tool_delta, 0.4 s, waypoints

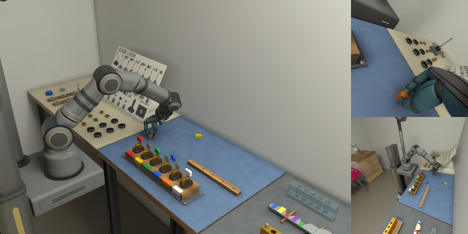R -105 804 1346, 0 100 0, -87 0 49, 5, tips 12 30 104, 17 46 105, 3 48 105. Base. Camera 823, 0 47 88, 100 -1 0

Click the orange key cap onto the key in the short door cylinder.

R525471461500500525495t501510497i499492497m500496499
